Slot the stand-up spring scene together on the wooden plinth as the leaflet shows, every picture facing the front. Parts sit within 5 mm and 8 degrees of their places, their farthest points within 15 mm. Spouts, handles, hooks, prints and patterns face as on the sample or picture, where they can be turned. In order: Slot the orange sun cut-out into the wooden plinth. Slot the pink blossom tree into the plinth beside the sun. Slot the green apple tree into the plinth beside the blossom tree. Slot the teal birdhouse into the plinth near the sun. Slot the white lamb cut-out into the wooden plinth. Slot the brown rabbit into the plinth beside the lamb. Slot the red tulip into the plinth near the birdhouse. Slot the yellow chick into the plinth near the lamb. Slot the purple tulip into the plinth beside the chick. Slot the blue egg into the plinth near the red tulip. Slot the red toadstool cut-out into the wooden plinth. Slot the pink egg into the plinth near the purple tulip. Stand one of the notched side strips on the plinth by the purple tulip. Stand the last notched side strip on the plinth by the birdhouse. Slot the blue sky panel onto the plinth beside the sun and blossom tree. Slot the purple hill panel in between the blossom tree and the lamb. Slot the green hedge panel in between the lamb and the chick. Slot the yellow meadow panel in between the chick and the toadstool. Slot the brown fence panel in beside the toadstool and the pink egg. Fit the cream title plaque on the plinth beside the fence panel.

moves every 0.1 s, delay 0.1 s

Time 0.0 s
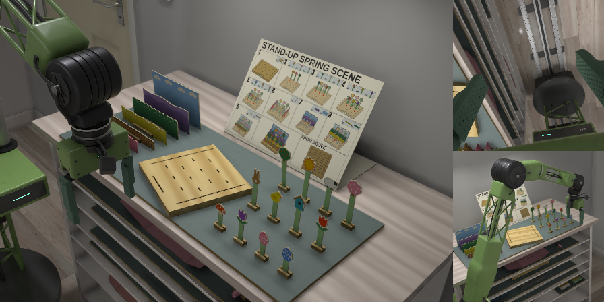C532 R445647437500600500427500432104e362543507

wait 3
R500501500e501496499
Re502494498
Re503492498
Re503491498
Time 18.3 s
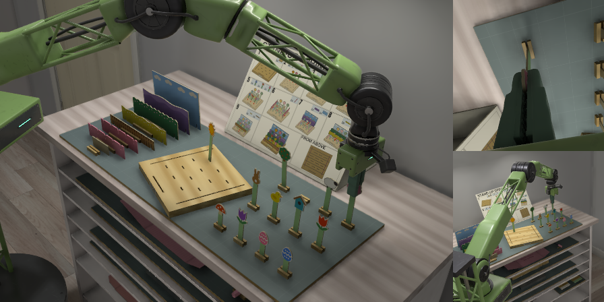C532 R572678484500600500428500431002e468575513

hold
hold
hold
hold
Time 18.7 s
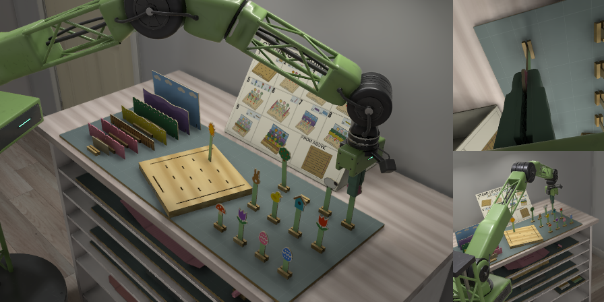C532 R572678484500600500428500431002e468575513

R500490500
R500479500
R499464500
R499454501
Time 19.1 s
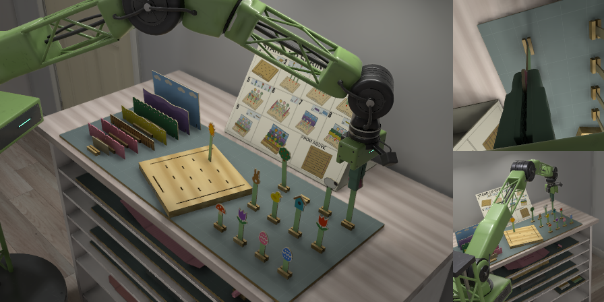C532 R572672484500600500428500431002e467573513

R495448503
R489451507
R477460514501502500500
R466471521501503500500
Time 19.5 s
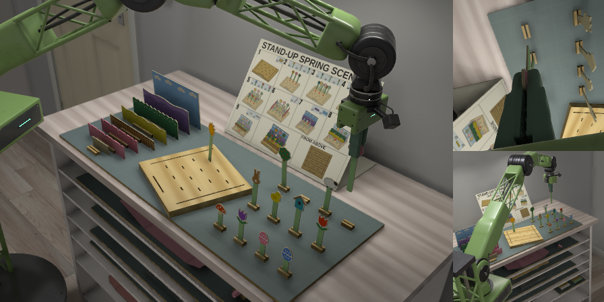C532 R567650488500600500427500432002e459557517

R458484526500504500500
R456495528500506501500
R455503528500506501500
R455507528500506501500
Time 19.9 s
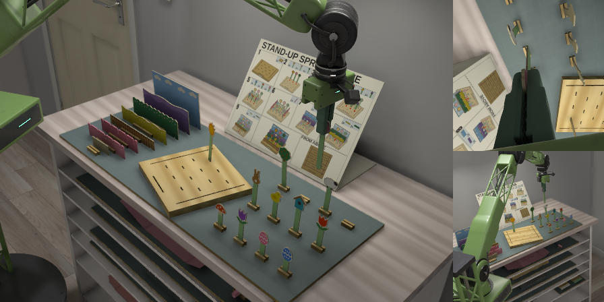C532 R549646500501600500422500438002e446536524

R455511528500506501500
R456513528500506500500
R456515527500506500500
R456515527500506501500
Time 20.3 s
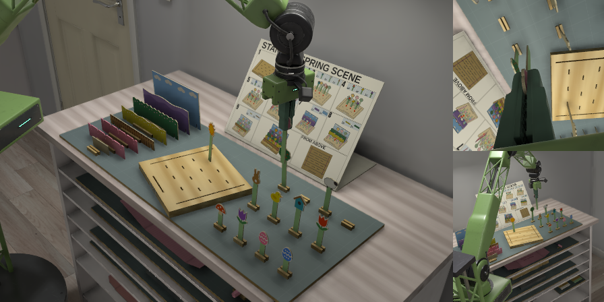C532 R530652512501600499416500445002e435524531

R457516527501506501500
R458517527501506500500
R458518527500505500500
R458520526500505501500
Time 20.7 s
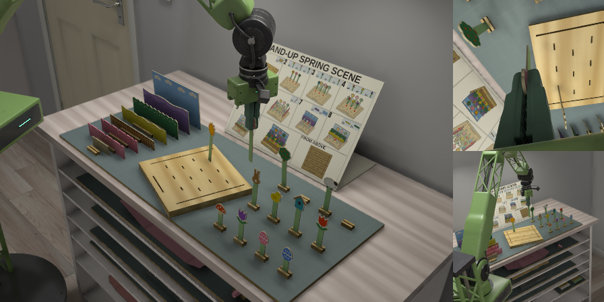C532 R511659524501600500412501452002e428516537

R460521524500504501500
R464522522
R476521516500501500500
R489517507
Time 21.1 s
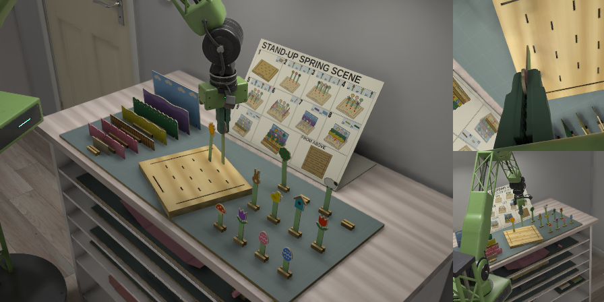C532 R497669534501600499410500456002e426514542

R496510502
hold
hold
hold
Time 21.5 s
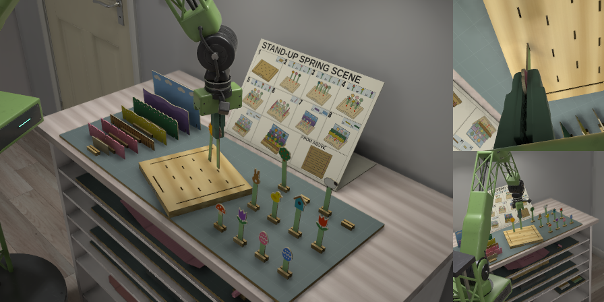C532 R496671534501600500410500456002e427515542

R501503500
R501505500500500501500
R500505500
R500504500
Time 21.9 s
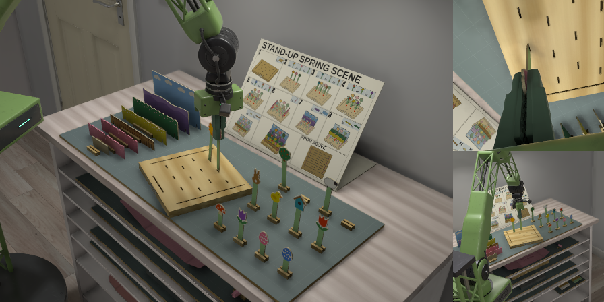C532 R496673534500600500410500456002e428516542

R500504500
R500506500
R498507499502500497500
R497507499503500495500
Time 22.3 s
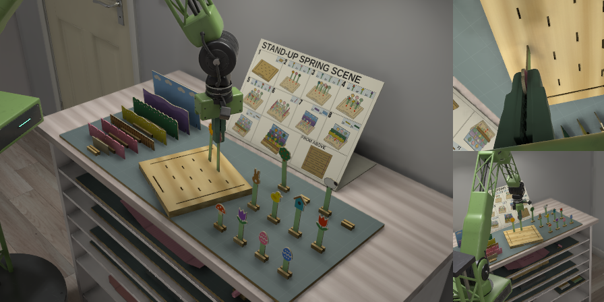C532 R496675534501600500410501456002e430517541

R498504498
R499502499500500499500
hold
hold
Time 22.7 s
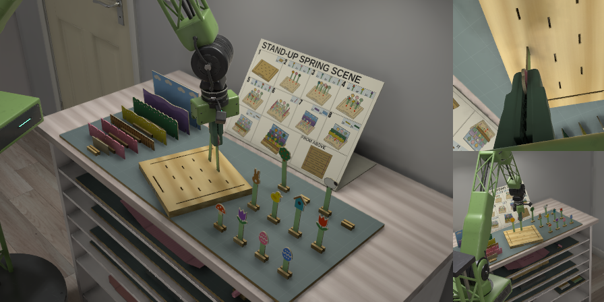C532 R495676534504600502410505456002e429517541

hold
hold
R500500500500500500510
hold
hold
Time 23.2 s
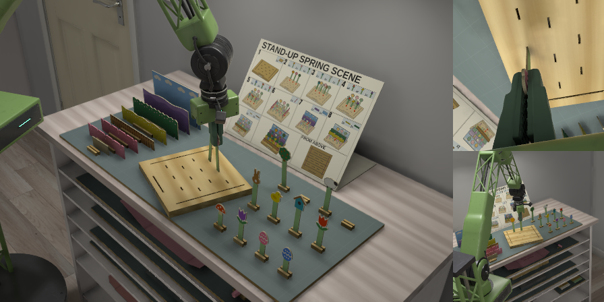C532 R495676534504600502410505456008e429517540

hold
hold
hold
R500491500
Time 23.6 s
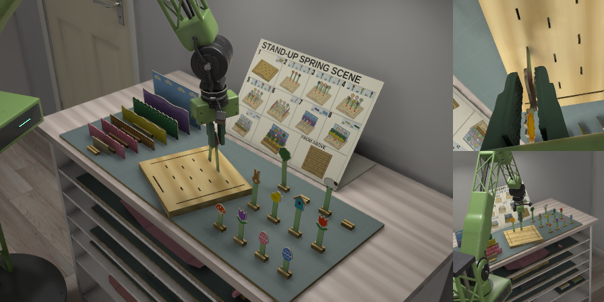C532 R495676534504600502410505456016e429517540

R500480500
R499469499
R503467498
R517471494500497500500
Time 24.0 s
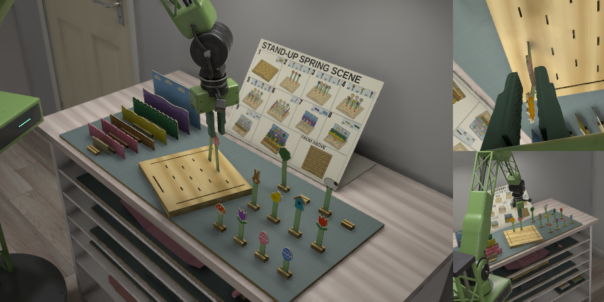C532 R495665533504600502410505456016e422510541

R533480490500494501514
R545490487499491502500
R550495486499489502500
R552499486499488501500
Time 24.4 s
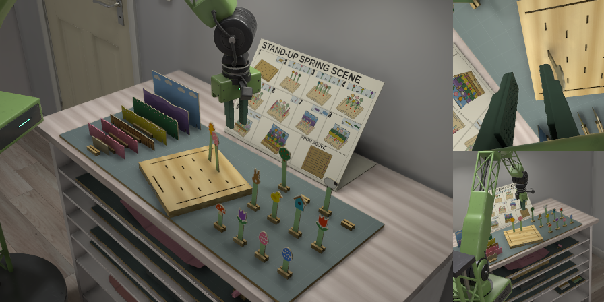C532 R513659528502600502416502445030e428516539

R551502486499488501500
R549507487499489501500
R545511488499491500500
R532514491499494500500
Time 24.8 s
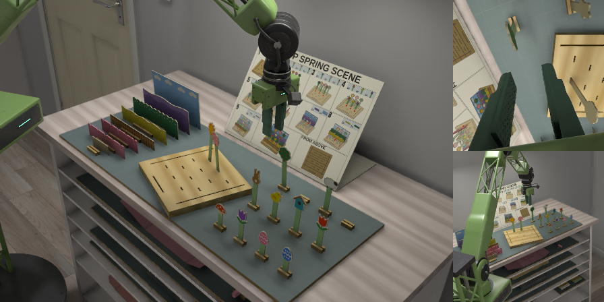C532 R534661522500600501426500432030e442529535

R517513496
R506509499
hold
hold
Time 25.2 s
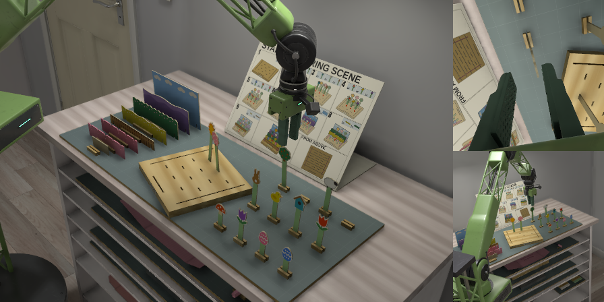C532 R538665521500600500428500431030e446534535

R500500500
R500501500
R500505500
R500512500
R501523500
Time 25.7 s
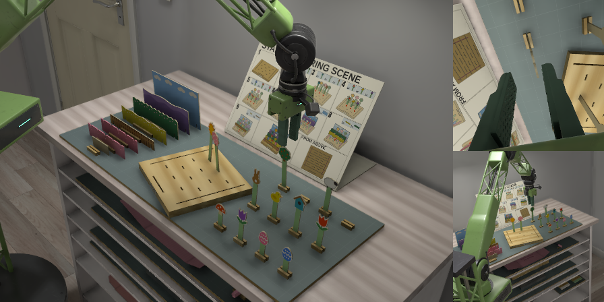C532 R538666521500600500428500431030e447535535

R500529500
R500526500
R500517500
R500508500
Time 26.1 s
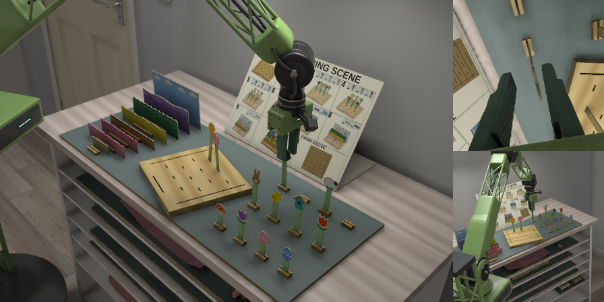C532 R538676521500600500428500431030e450539534

hold
hold
R500500500500500500470
R500500500
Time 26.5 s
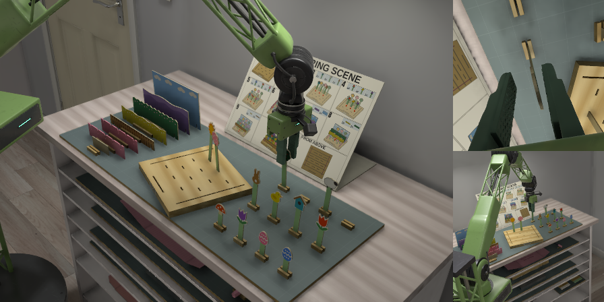C532 R538678521500600500428500431029e451541534

hold
hold
hold
hold
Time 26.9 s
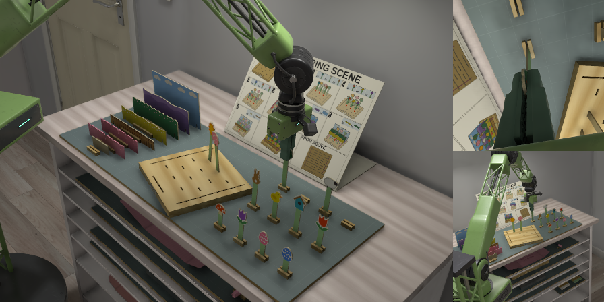C532 R538678521500600500428500431002e451540534

hold
hold
hold
hold
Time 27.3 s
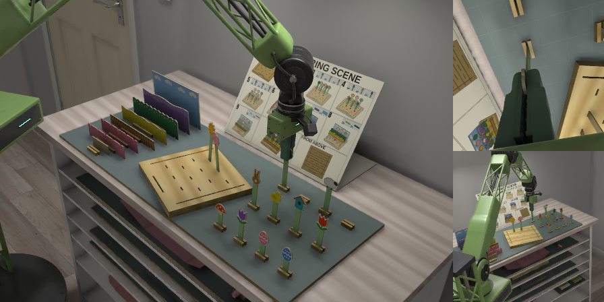C532 R538678521500600500428500431002e451540534

R500492500
R498484500500501500500
R487478500500503500500
R474478500500505500500
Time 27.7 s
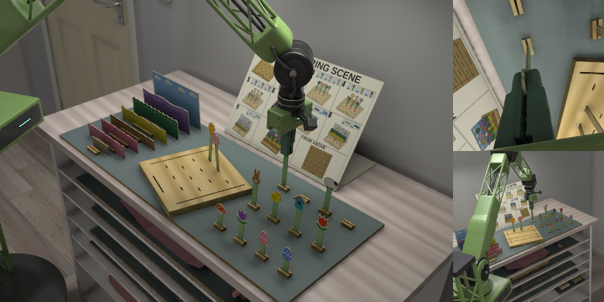C532 R536673521500600500426500432002e447536534

R463481501500508500500
R456486501500512500500
R453492501500514500500
R452495501500513501500
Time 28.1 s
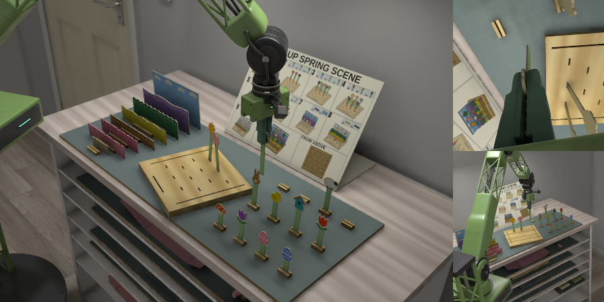C532 R518666521501600500416501445002e435523535

R456502501501511501500
R463508501501509501500
R476512501
R489513501
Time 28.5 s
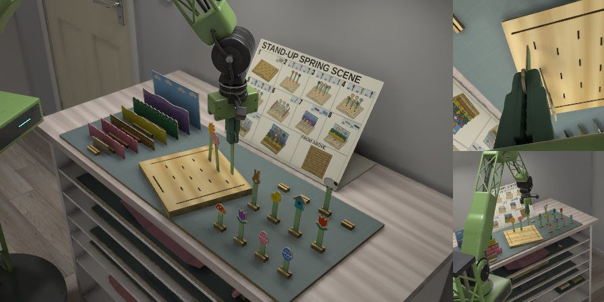C532 R503668522500600501410500456002e429517535

R498510500
hold
hold
hold
R500502500
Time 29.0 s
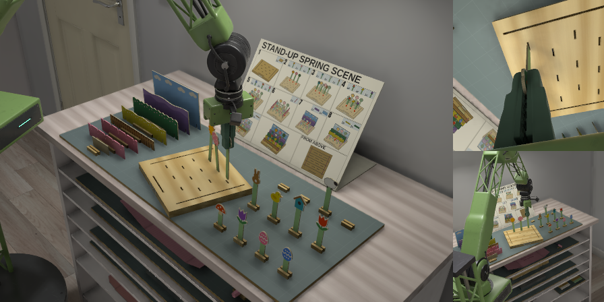C532 R502671522500600501410500456002e430518534

R500505500
R500506500
R500505500
R500504500
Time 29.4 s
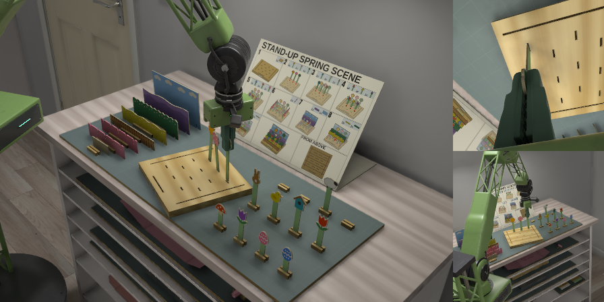C532 R502673522500600501410500456002e431519534

R500505500499500500500
R502507501498500502500
R503508502498500505500
R503506501498500504500
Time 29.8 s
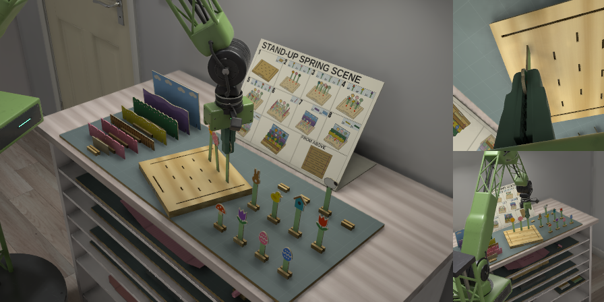C532 R502676522498600499410497456002e434522535

hold
hold
hold
R500501500500500500510
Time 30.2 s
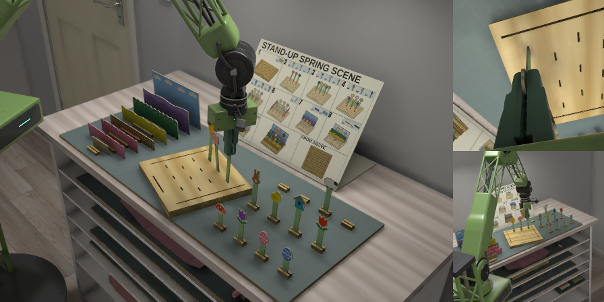C532 R503676523495600498410495456002e435523535

hold
hold
hold
hold
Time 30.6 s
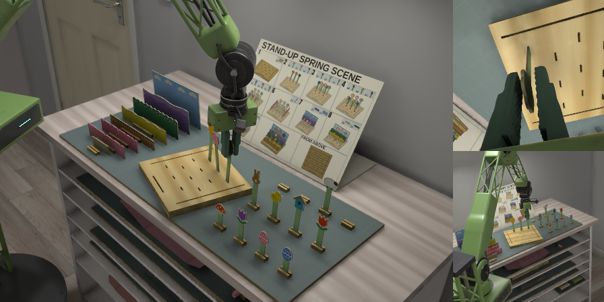C532 R503677523495600498410495456016e435523535

hold
R500489500
R501479500
R501470500
R505468497
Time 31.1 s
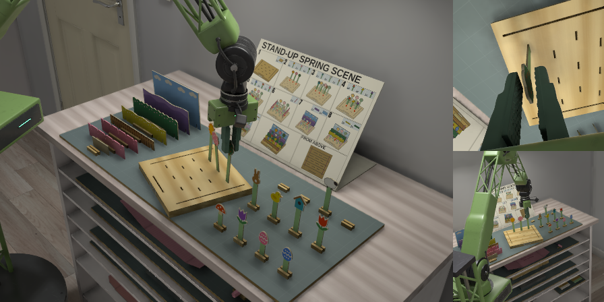C532 R503671523495600498410495456016e431519536

R514474485500498500500
R524484472501496499514
R532495463501493499500
R535499460501491499500
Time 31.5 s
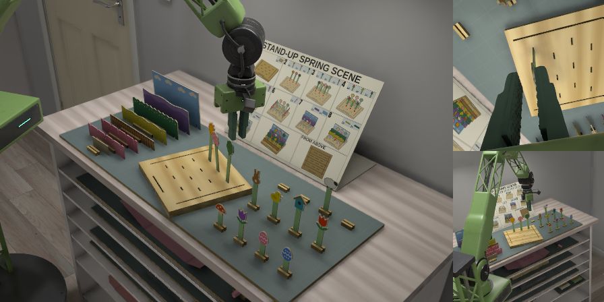C532 R509661516496600498412495453019e429518533

R536503459501490498500
R536505458500490498500
R535506458500491498500
R536510458501491498500
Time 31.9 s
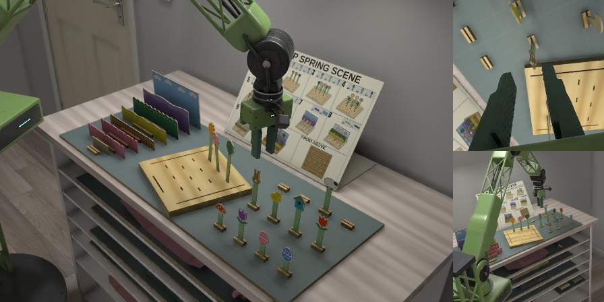C532 R525662496498600499420498440030e439530520

R534512460501492498500
R530514464500493499500
R521516476500496499500
R512516486
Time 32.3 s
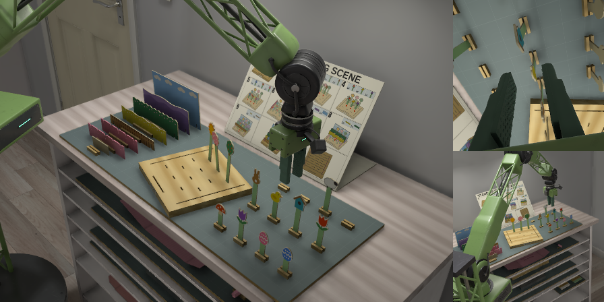C532 R538666481499600500427500432030e446541512

R505509494
hold
hold
hold
